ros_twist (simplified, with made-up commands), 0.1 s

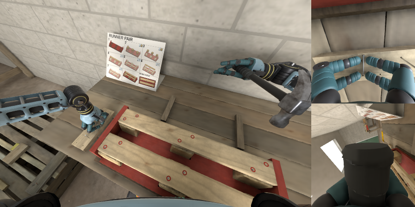R 541 -278 259, 22 98 3, -31 10 -95, 0, tips 19 24 127, 19 33 141, -19 15 141, -19 -10 139. L 421 300 -16, 0 0 -100, -87 48 0, 8, tips 19 12 109, 19 -12 109, -19 -12 109, -19 12 109. Base. Head 0 50. Camera 130 -1 516, 64 0 -77, 0 -100 0

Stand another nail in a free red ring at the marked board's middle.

right_twist: {linear: {x: 0.000, y: 0.000, z: 0.000}, angular: {x: 0.00, y: 0.00, z: 0.00}}
right_gripper: {position: 0.000}
right_thumb: {thumb_x: 0.000, thumb_y: 0.000, thumb_z: 0.000}
right_index: {index_x: 0.000, index_y: 0.000, index_z: 0.000}
right_middle: {middle_x: 0.000, middle_y: 0.000, middle_z: 0.000}
right_ring: {ring_x: 0.000, ring_y: 0.000, ring_z: 0.000}
left_twist: {linear: {x: 0.000, y: 0.000, z: 0.000}, angular: {x: 0.00, y: 0.00, z: 0.00}}
left_gripper: {position: 0.000}
left_thumb: {thumb_x: 0.000, thumb_y: -0.025, thumb_z: 0.001}
left_index: {index_x: 0.000, index_y: 0.026, index_z: 0.001}
left_middle: {middle_x: 0.000, middle_y: 0.021, middle_z: 0.004}
left_ring: {ring_x: 0.000, ring_y: -0.030, ring_z: -0.005}
cmd_vel: {linear: {x: 0.000, y: 0.000}, angular: {z: 0.00}}
head: {pan: 0.00, tilt: 0.00}
